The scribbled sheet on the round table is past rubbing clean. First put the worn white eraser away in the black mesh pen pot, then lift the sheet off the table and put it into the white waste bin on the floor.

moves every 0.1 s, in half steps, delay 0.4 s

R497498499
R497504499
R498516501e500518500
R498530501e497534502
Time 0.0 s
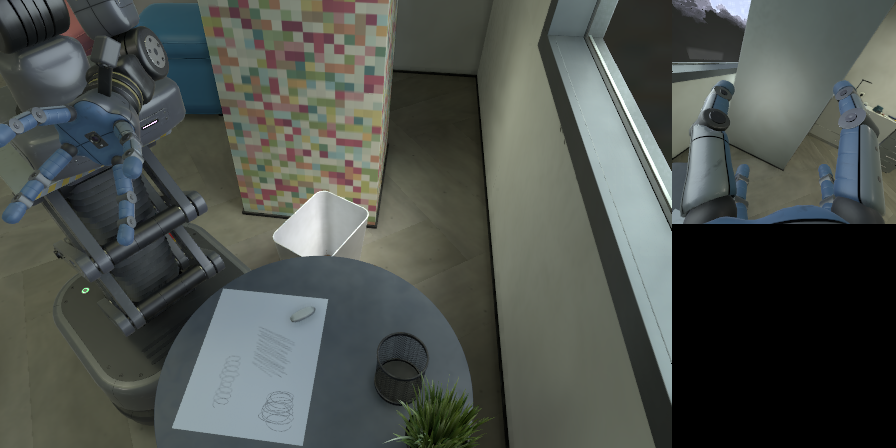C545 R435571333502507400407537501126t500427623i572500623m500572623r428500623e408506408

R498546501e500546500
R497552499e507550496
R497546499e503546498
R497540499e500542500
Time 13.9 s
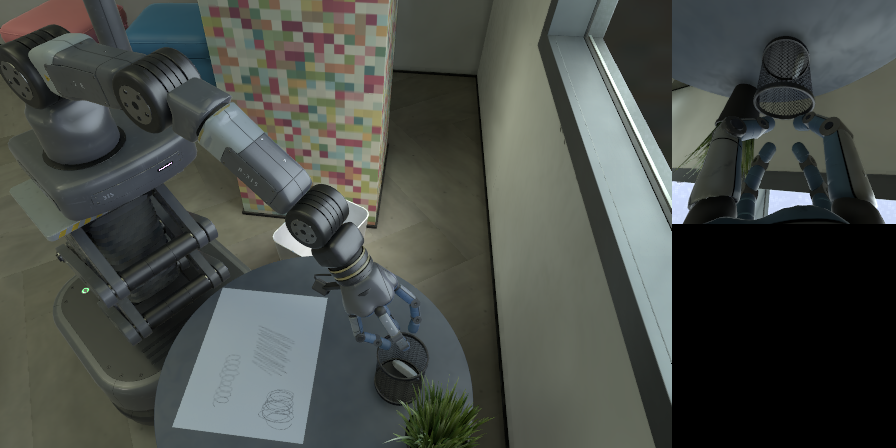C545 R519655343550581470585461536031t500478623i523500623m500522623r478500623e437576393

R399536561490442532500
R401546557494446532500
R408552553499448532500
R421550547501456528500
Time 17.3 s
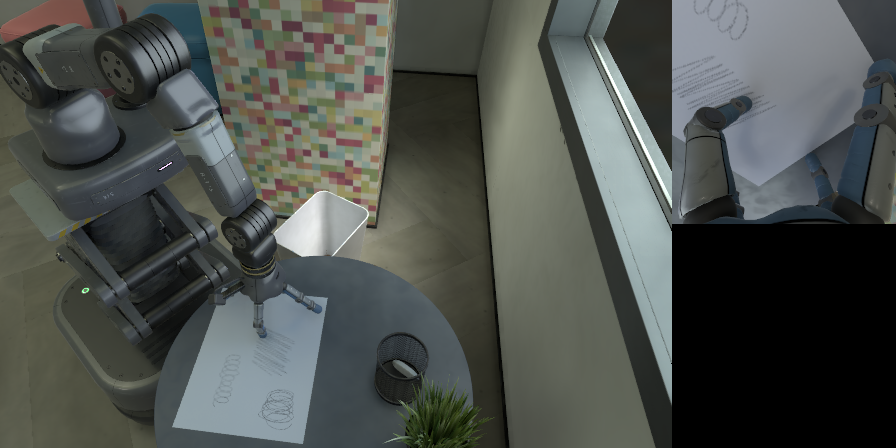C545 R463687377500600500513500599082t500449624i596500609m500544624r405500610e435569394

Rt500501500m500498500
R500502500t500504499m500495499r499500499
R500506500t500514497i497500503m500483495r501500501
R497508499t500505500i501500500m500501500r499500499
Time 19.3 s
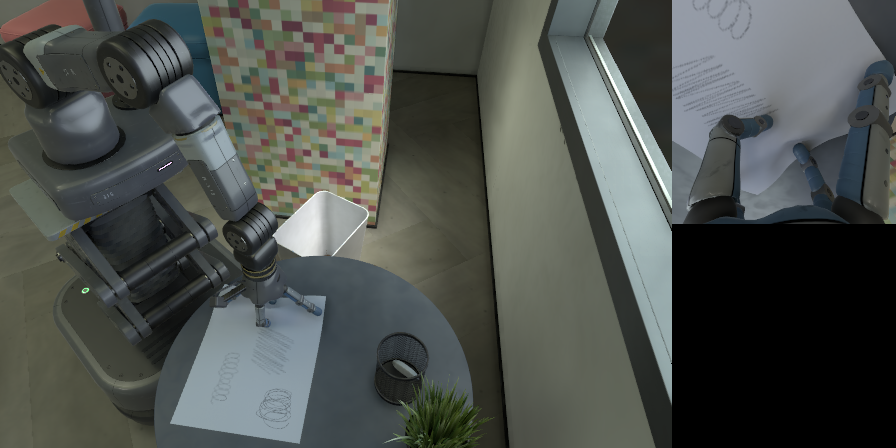C545 R463688377500600500513500599034t500476623i595500610m500523622r406500610e436570394

Rt500516492i497500502m500476489r502500502
Rt500520488i495500504m500471483r505500504
Rt500516491i495500504m500478487r505500504
Rt500509496i496500503m500487493r506500504
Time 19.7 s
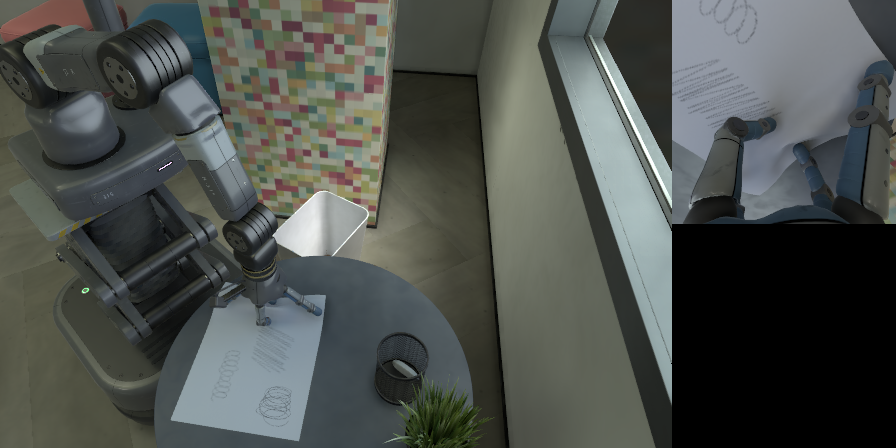C545 R463688377500600500513500599031t500479623i595500610m500524622r406500610e436570394

R498500501m500488494r505500504
R498502501t500510495i498500501m500486492r505500503
Rt500513493m500484490r506500504
R499502498t500515492m500483490r504500503
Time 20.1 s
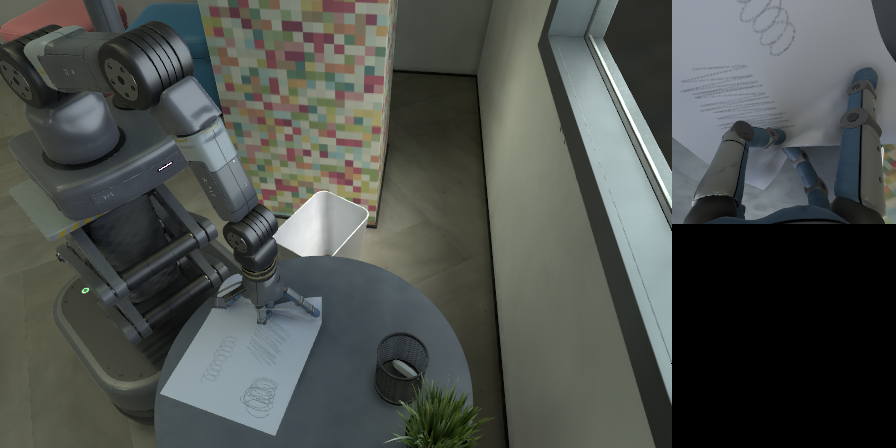C545 R463688377500600500513500599000t500493616i588500616m500505615r410500614e436571394

Ri501500499m500482489r505500503
R498504501t500515491m500481488r503500502
R498504501t500516490m500480487r501500501
Rm500480486r501500501
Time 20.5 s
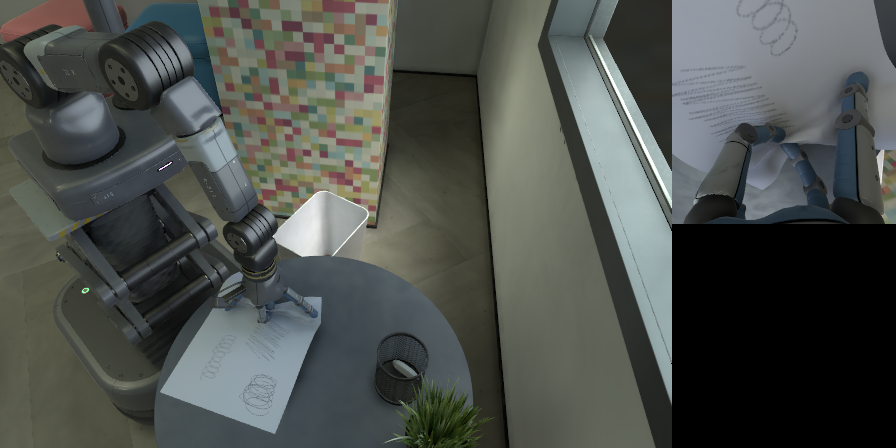C545 R463689377500600500513500599000t500493619i583500619m500505616r414500617e436571394

Rr501500500
Rm500479485r499500499
hold
hold
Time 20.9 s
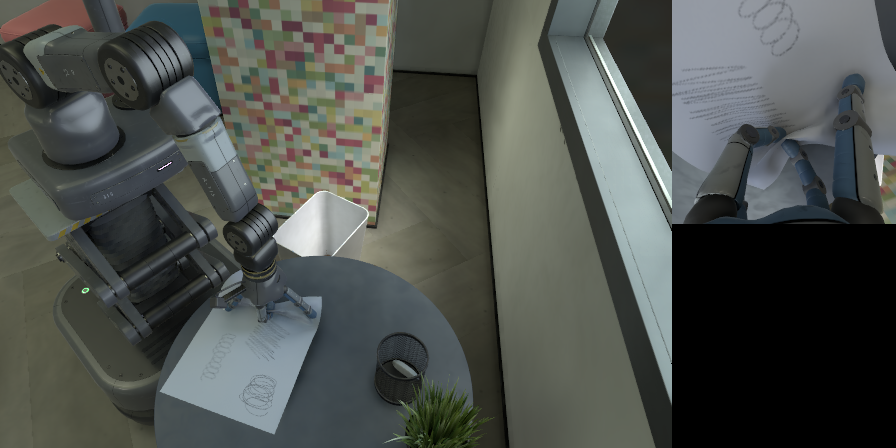C545 R463688377500600500513500599000t500494620i581500620m500505618r416500618e436571394

hold
hold
hold
hold
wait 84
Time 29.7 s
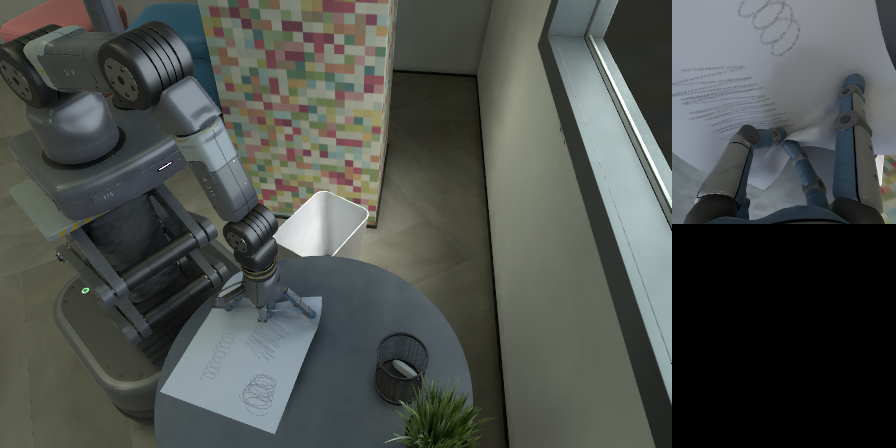C545 R463689377500600500513500599000t500494620i582500620m500506619r417500619e436571394

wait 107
R498486501499508498500
R498466501496514498500
R499442503492520495500
R504424507489526490500m500479484
R517412520487532487500
R532404532488536484500
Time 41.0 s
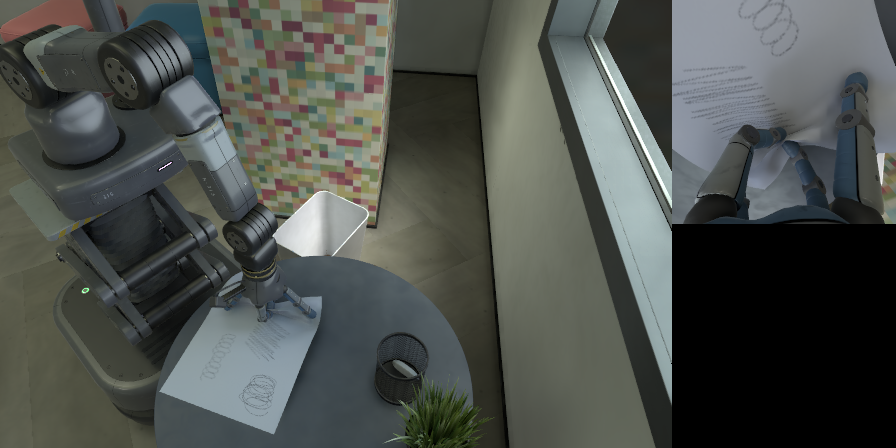C545 R463688377501600500515500599000t500494620i583500619m500505619r417500619e436570394

R544402543490538480500
R551406551491538478500
R552418564494538475500
R548432573497536476500
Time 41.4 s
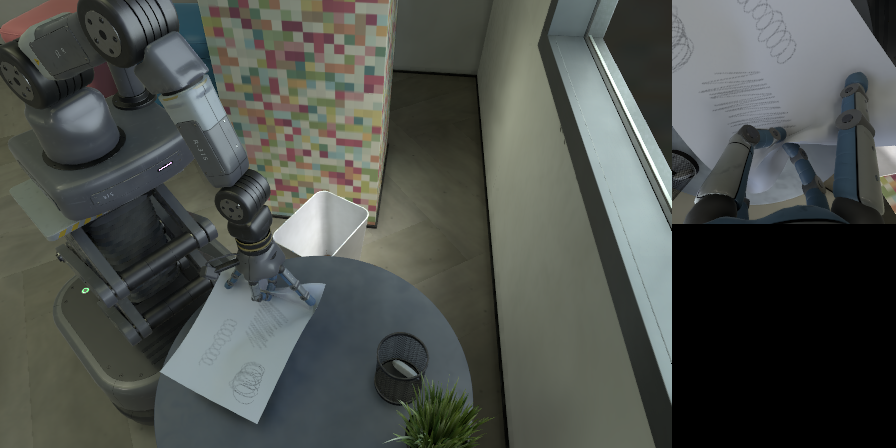C545 R465673379506599491533506594000t500494620i583500619m500505619r417500619e433556400

R542450585501532476500
R535468594504530476500
R525486600508530479500
R519498602510530482500
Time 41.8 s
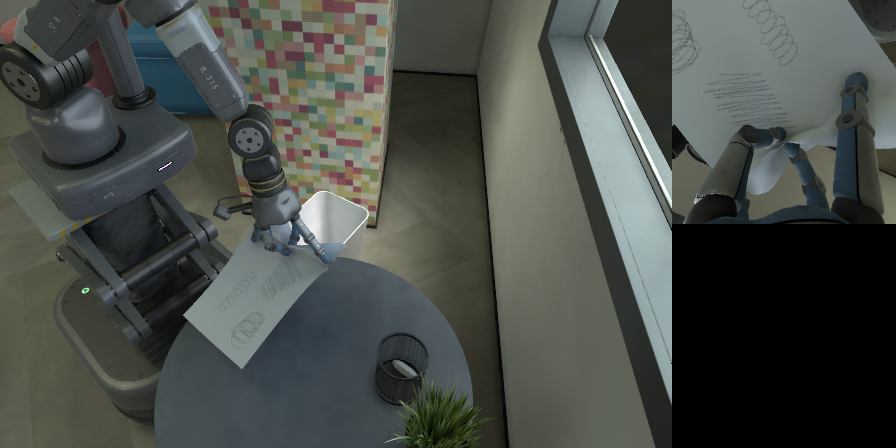C545 R476653389518596480558506581000t500494621i583500619m500505619r417500619e428542413

R512508601513528483500
R508514599513526483500
R507518597514526482500
R507522597516526480500
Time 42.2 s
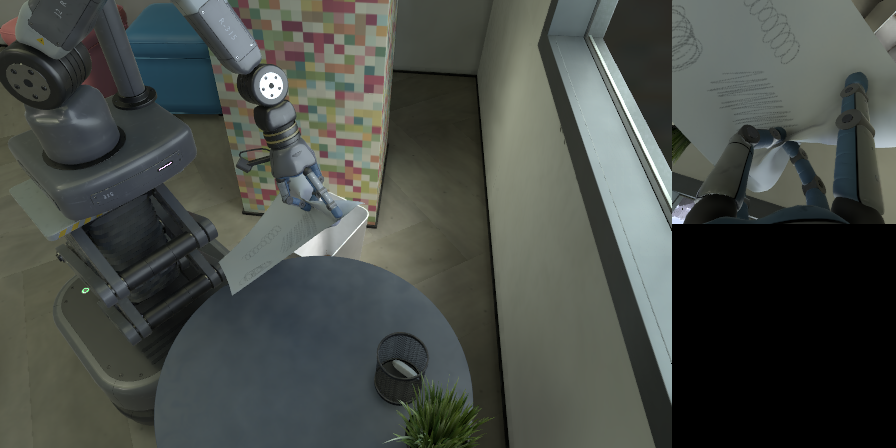C545 R484646409529593476575494566000t500494621i583500619m500505619r417500619e427538425

R508528596518526479500
R510532595519524481500
R512536594521524480500
R512540591522524479500
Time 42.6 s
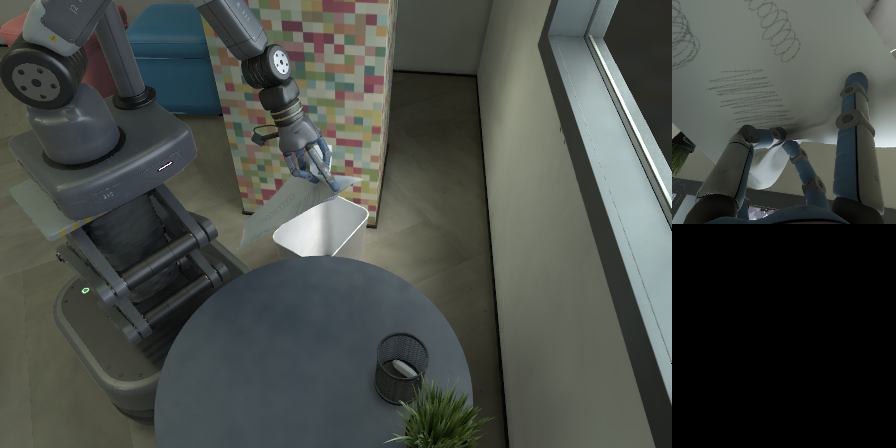C545 R487649430536590477584479549000t500494621i583500619m500505619r417500619e428541437

R515548588523522476500
R518552581523522476500
R519554571524520478500
R517550560523518481500
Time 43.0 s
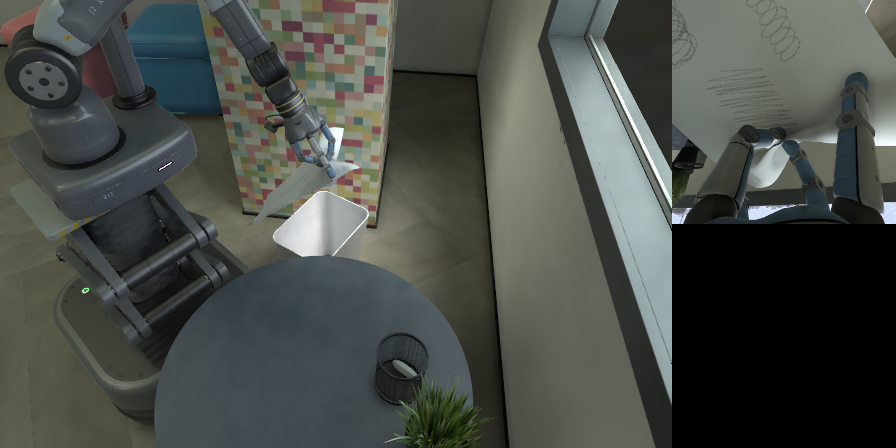C545 R490656451545587481587461530000t500494620i583500619m500505619r417500619e431548449

R514544548522514482500
R513536539520510483500
R509526530515508486500
R507518522511506491500
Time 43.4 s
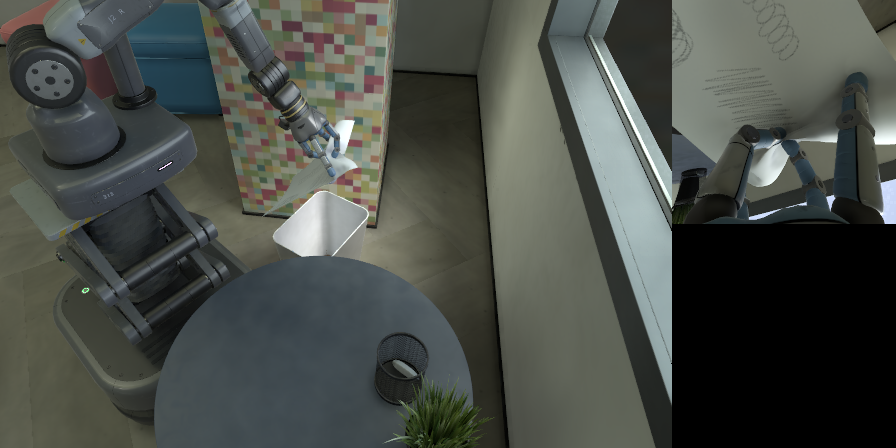C545 R493666467556582486583446512000t500494621i583500619m500505619r417500619e434560461

R502508511t500516488
R499502503503500498500
hold
hold
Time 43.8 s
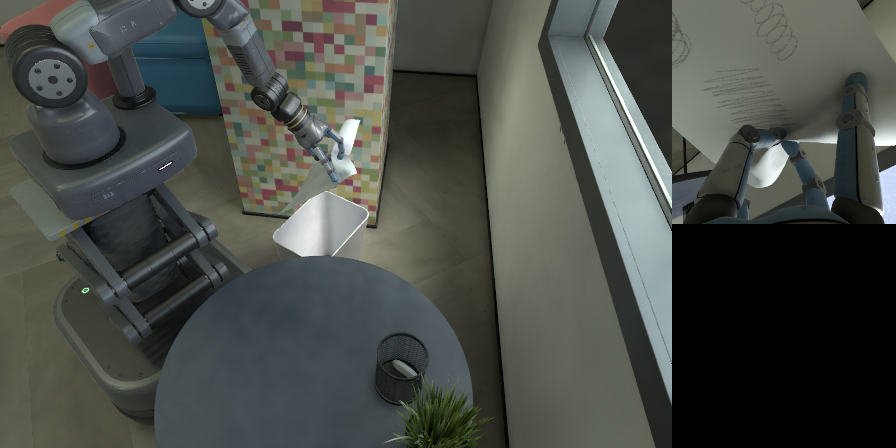C545 R497676478565575492575434494000t500494621i583500619m500505619r417500619e435571466

R499496498
hold
R499496498
R501496497
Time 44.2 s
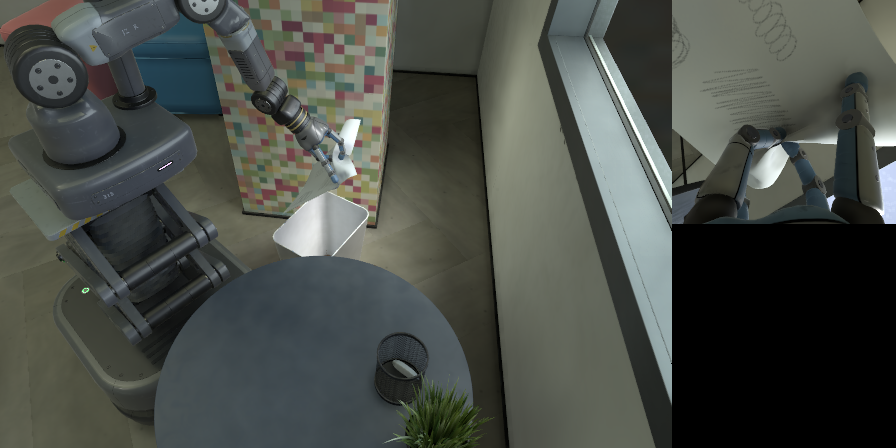C545 R497678480567574493574433492000t500494620i583500619m500505619r417500619e435573467

hold
hold
hold
hold
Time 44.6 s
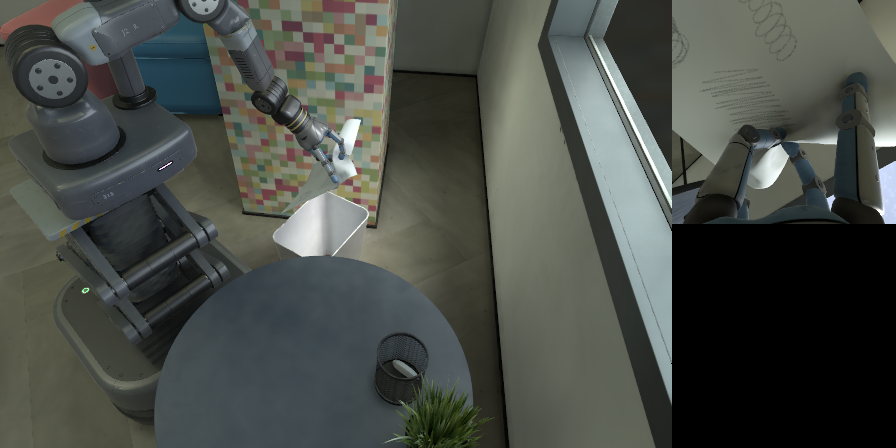C545 R497677480567574493574433492000t500494620i583500619m500505619r417500619e435573467

hold
hold
hold
hold
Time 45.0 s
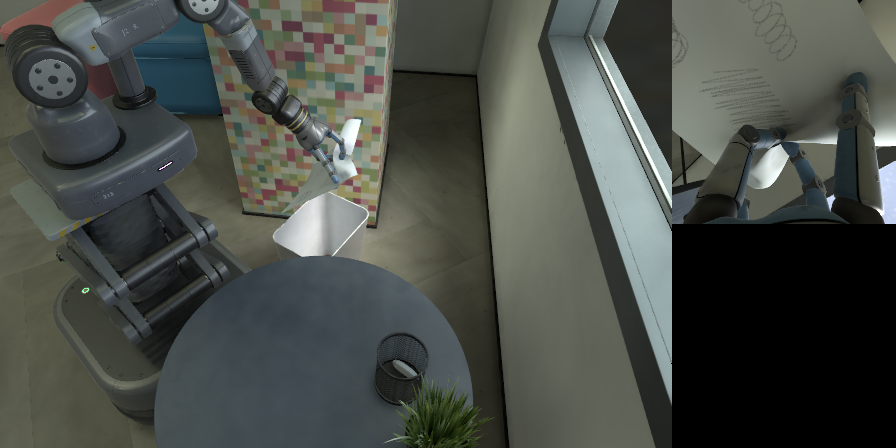C545 R498677479567574493574433492000t500494620i583500619m500505619r417500619e435573467

hold
hold
hold
hold
hold
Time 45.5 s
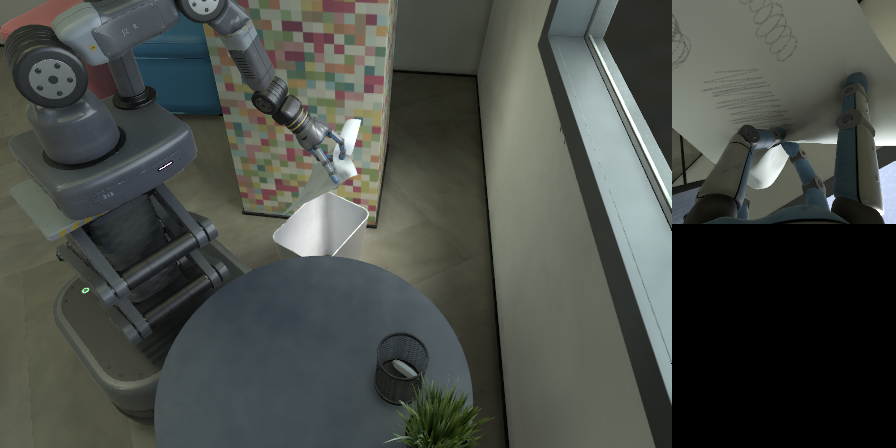C545 R498677479567574493574433492000t500494621i583500619m500505619r417500619e435573467

hold
hold
hold
hold
hold
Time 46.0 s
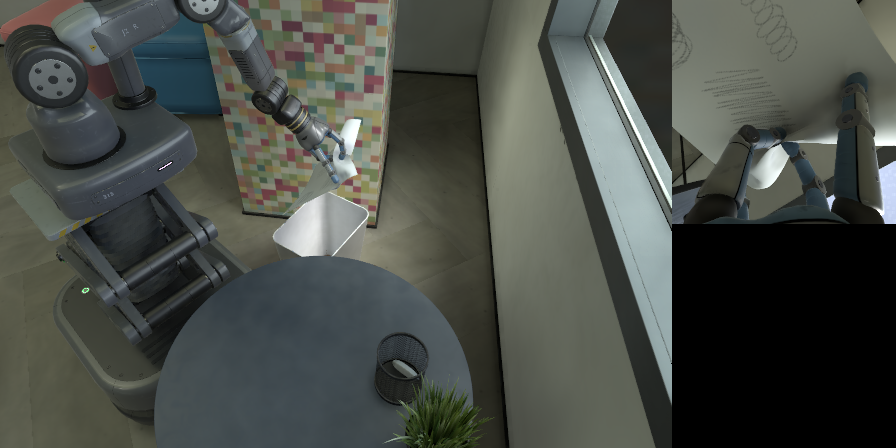C545 R498677479567574493574433492000t500494620i583500619m500505619r417500619e435573467

hold
hold
hold
hold
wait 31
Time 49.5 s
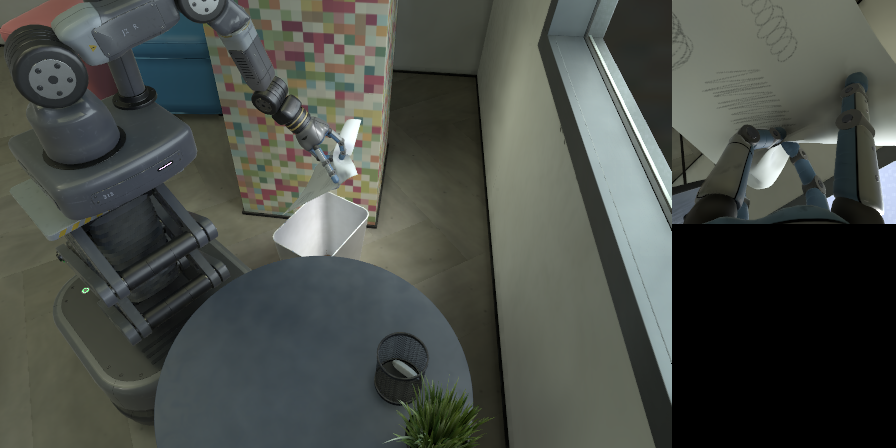C545 R498677479567574493574433492000t500494620i583500619m500505619r417500619e435573467

hold
hold
hold
hold
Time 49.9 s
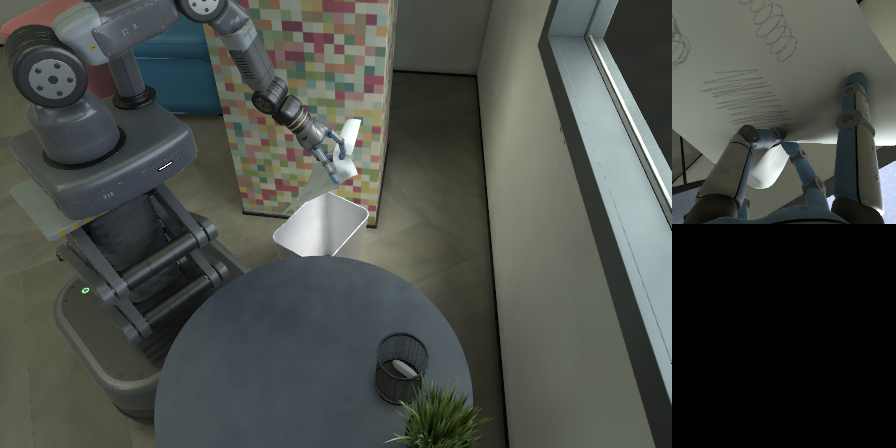C545 R498677479567574493574433492000t500494620i583500619m500505619r417500619e435573467

hold
hold
hold
hold
hold
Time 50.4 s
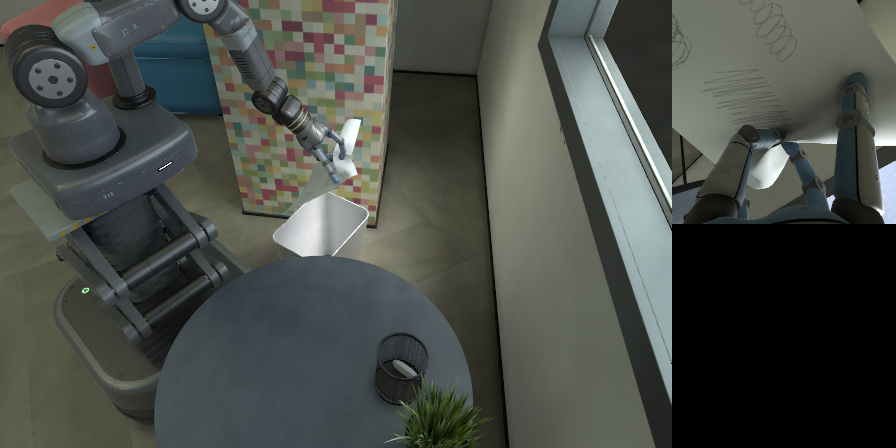C545 R498677479567574493574433492000t500494621i583500619m500505619r417500619e435573467

hold
hold
hold
hold
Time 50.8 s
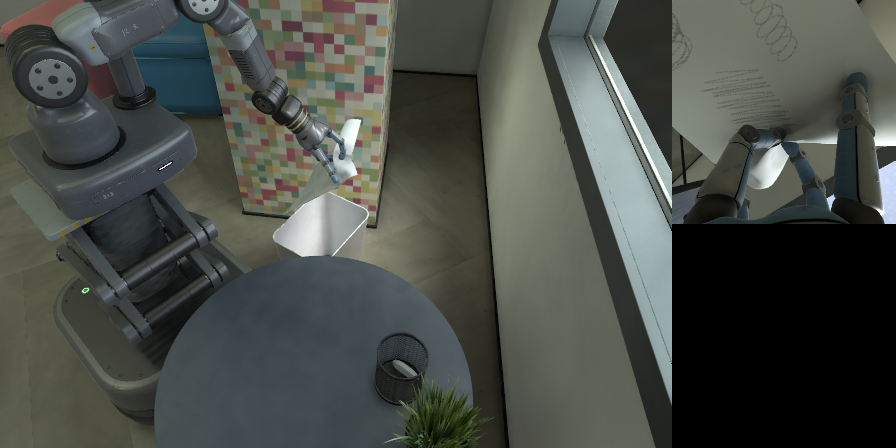C545 R498677479567574493574433492000t500494621i583500619m500505619r417500619e435573467

hold
hold
hold
hold
hold
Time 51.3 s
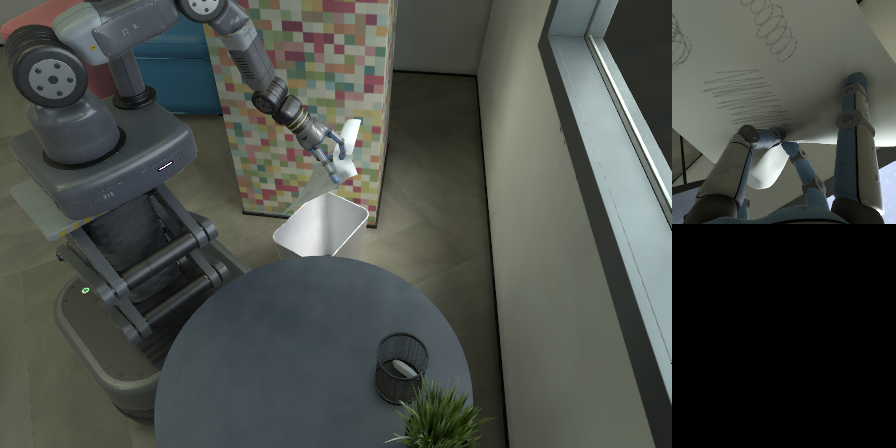C545 R498677479567574493574433492000t500494621i583500619m500505619r417500619e435573467

hold
hold
hold
hold
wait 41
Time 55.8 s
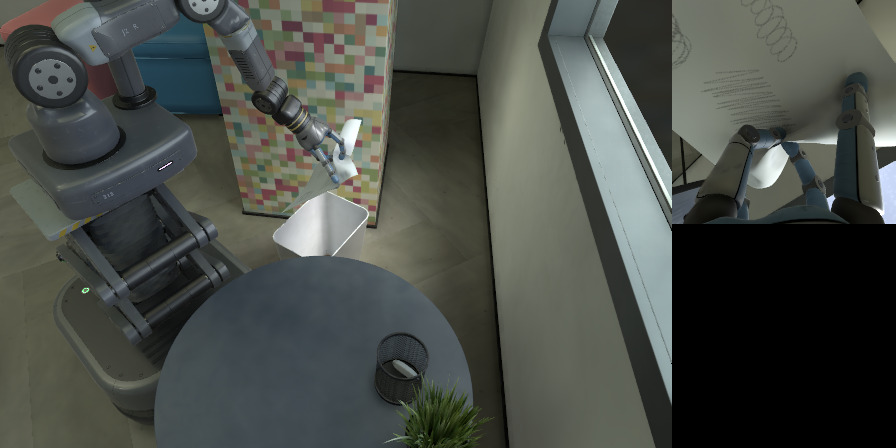C545 R498677479567574493574433492000t500494621i583500619m500505619r417500619e435573467

hold
hold
hold
R496508500498504497500
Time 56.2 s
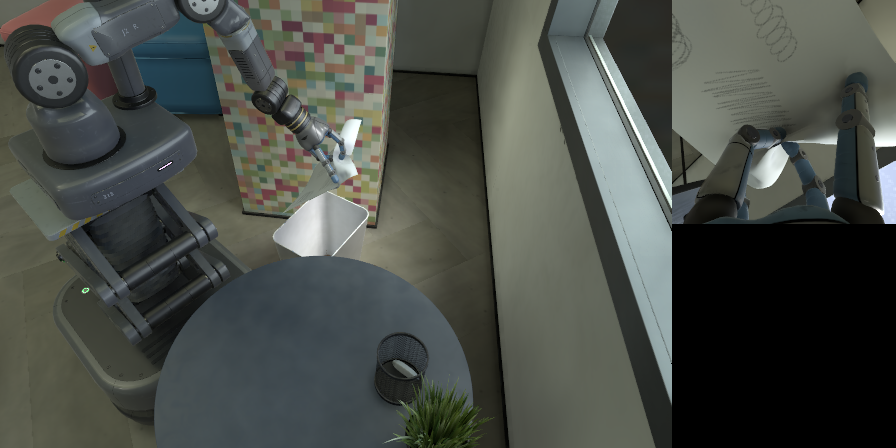C545 R498677479567574493574433492000t500494621i583500619m500505619r417500619e435573467

R493518500497510495500
R490530499496514490500
R488540500496518486500
R484552501494522483500
R481560503496524482500
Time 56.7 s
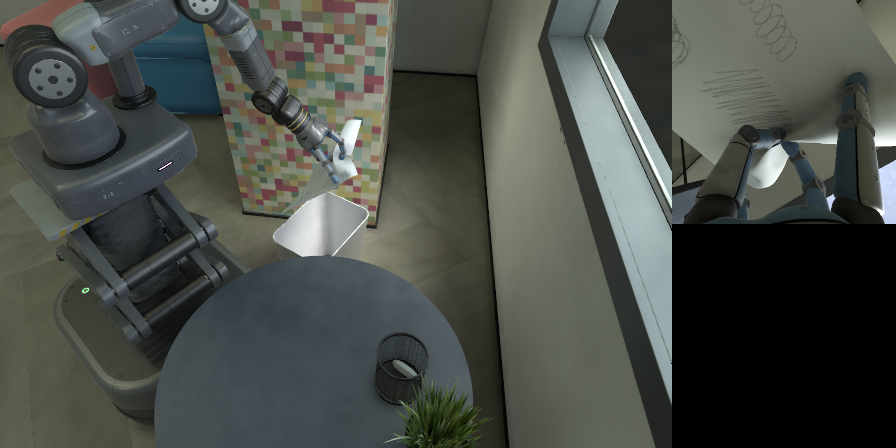C545 R497678479567573492573432491000t500494621i583500619m500505619r417500619e435574467

R476572503497520483500
R473580503497516488500
R473578503497508492500
R474572504
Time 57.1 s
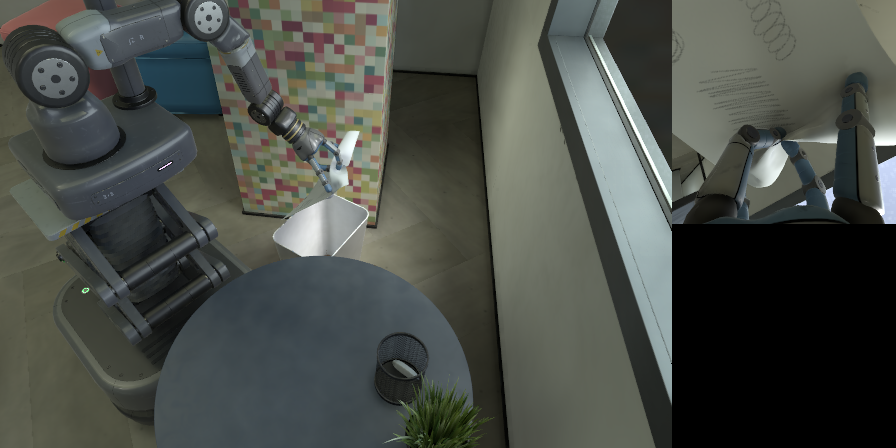C545 R495687479572567480565425485000t500494621i583500619m500505619r417500619e432586473

R479562504
R482552504502500499500
R488536503503500498500
R491524501
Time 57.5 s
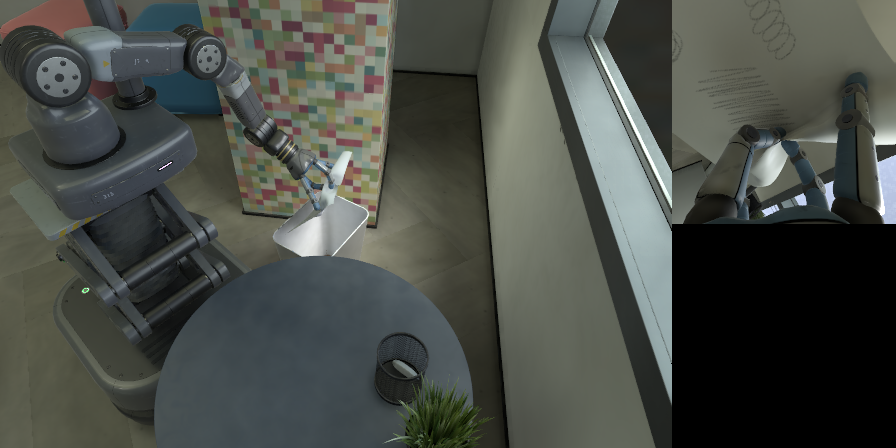C545 R490703480575559470555419480000t500494621i583500619m500505619r417500619e426608476

R496512500
hold
hold
hold
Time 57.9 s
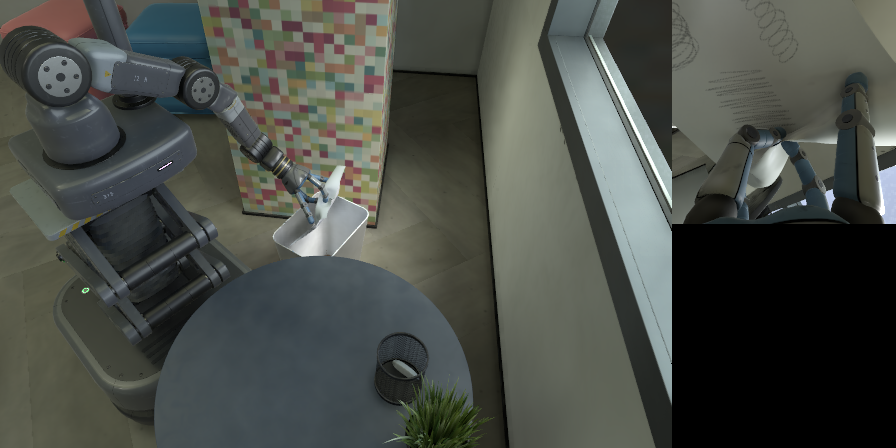C545 R486715480576558470554419479000t500494621i583500619m500505619r417500619e420622473

hold
hold
hold
hold
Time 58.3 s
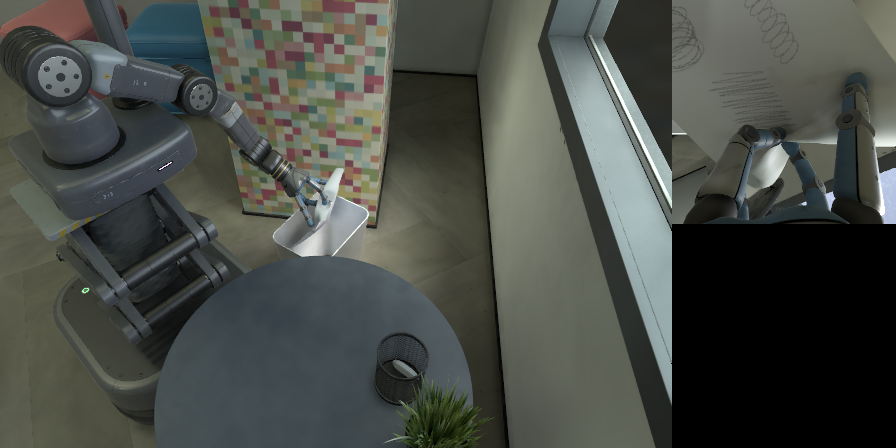C545 R486717481576558471554419479000t500494621i583500619m500505619r417500619e419624472

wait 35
Rt500512491i504500498m500484488r497500498
Rt500494499i507500495m500503499r493500495
Rt500480502i511500492m500525504r489500491
Rt500470503m500532505
Rt500474503i506500495m500530505
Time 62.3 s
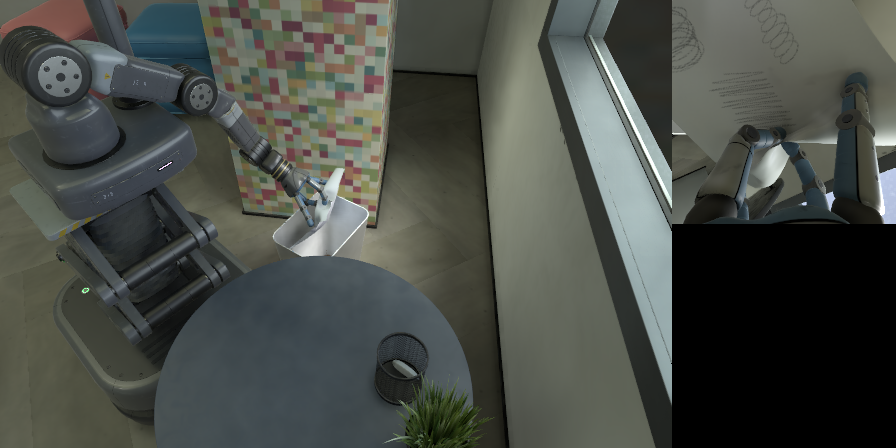C545 R486717481576558471554419479000t500494621i583500619m500505619r417500619e419624472

Rt500486501i505500496m500516502
Rr495500496
Rm500502500
Rr495500496
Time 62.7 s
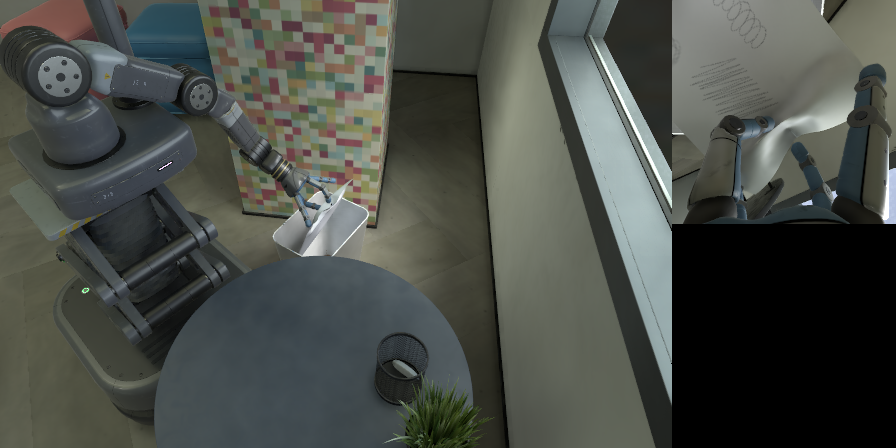C545 R486717481576558471554419479041t500472623i593500612m500526623r410500614e419624472

hold
R498494501501500502500r498500498
R498486501503500505500
R492470503505500511500
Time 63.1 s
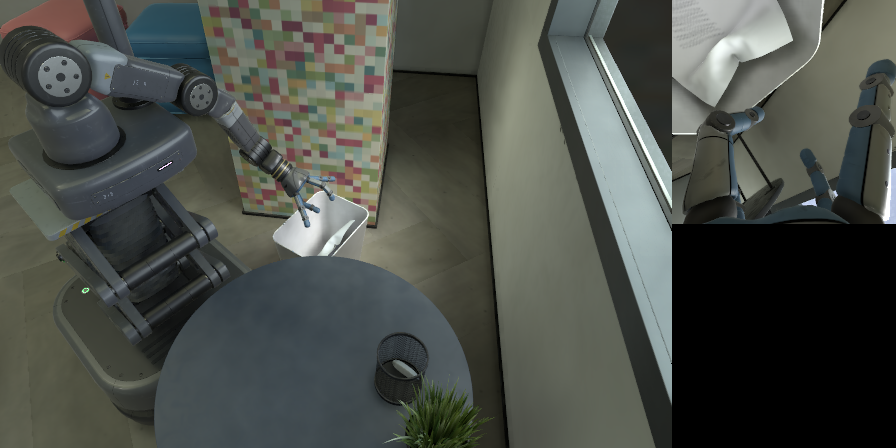C545 R486717481576558471554419479060t500463623i596500609m500537624r407500611e419624472

R484454505507500519500r498500498
R473438510509500525500
R459426514512500530500r497500497
R450422517513500532500
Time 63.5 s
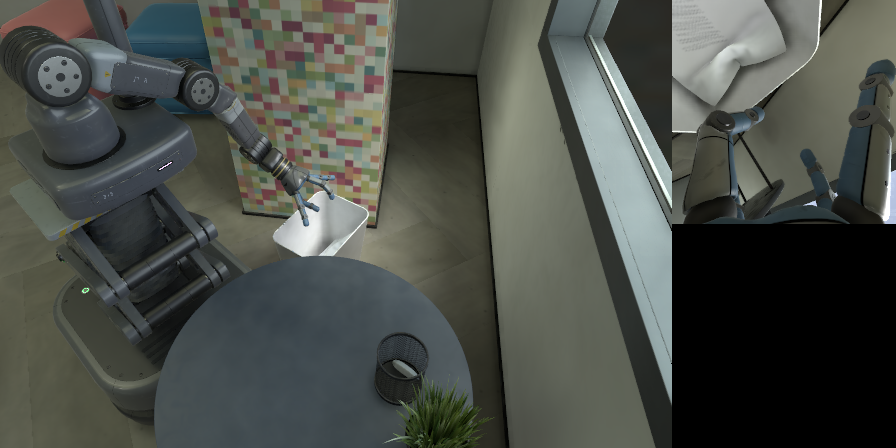C545 R486715481574561472556421478060t500463623i596500609m500537623r406500610e420622473

R445424518513502532500
R451436516510502527500
R459452514507500522500r497500497
R471470511504500514500
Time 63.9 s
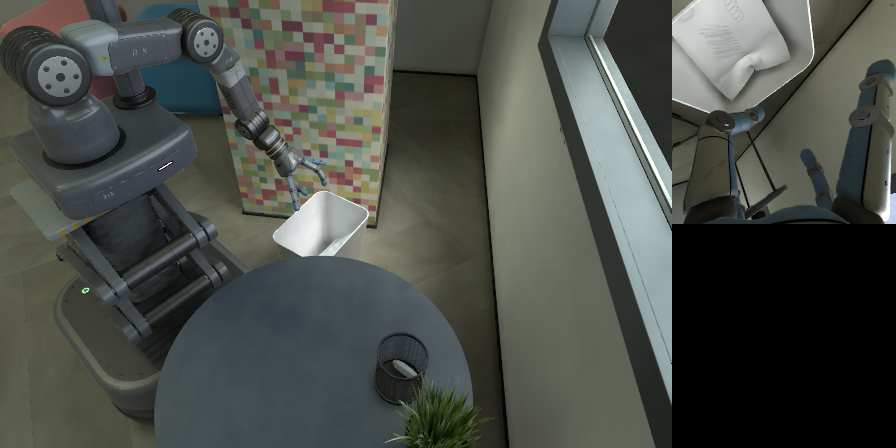C545 R479702484561576477571435473060t500463623i596500609m500537623r406500610e426599478

R484482505503500508500
R492490503
hold
hold
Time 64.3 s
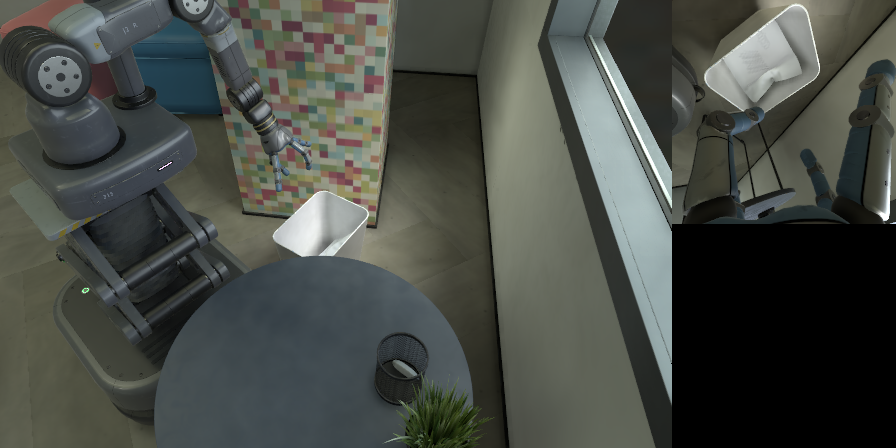C545 R469691487546587482581450468060t500463623i596500609m500537623r406500610e425578479

hold
hold
hold
R499500498
hold
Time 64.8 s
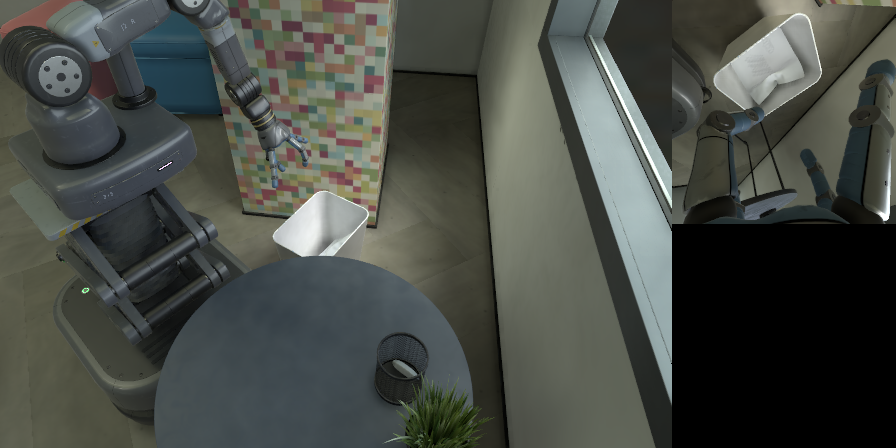C545 R467689488544588483582452468060t500463623i596500609m500537623r406500610e425575479

R500498500
hold
hold
hold
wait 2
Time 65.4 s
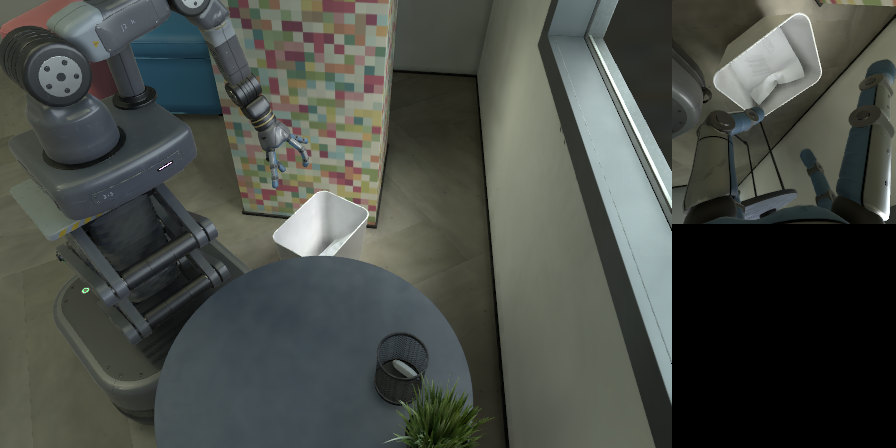C545 R467689488544588483582452468060t500463623i596500609m500537623r406500610e425576479

hold
hold
hold
hold
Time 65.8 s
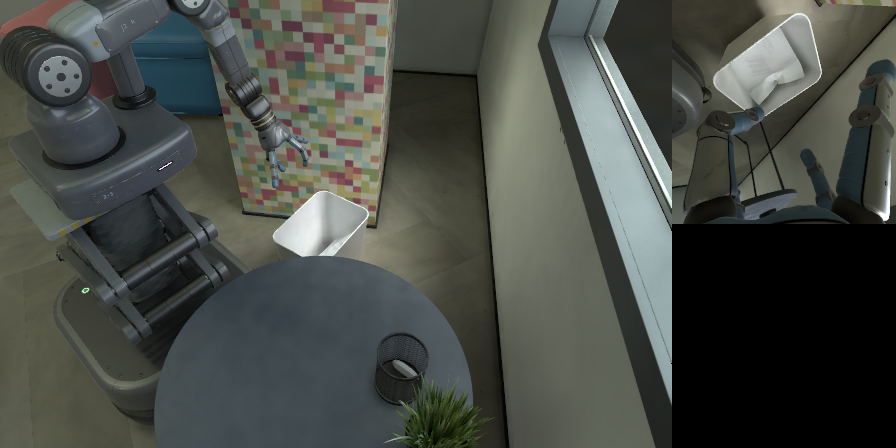C545 R467689488544588483582452468060t500463623i596500609m500537623r406500610e425576479

hold
hold
hold
hold
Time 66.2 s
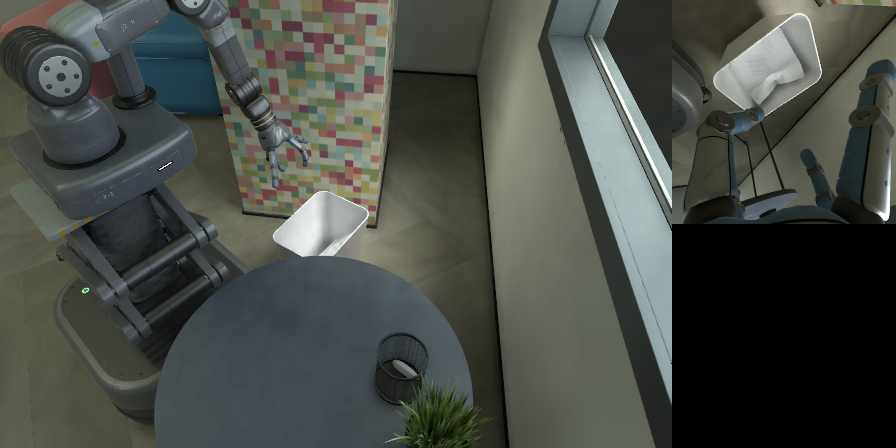C545 R467689488544588483582452468060t500463623i596500609m500537623r406500610e425576479

done
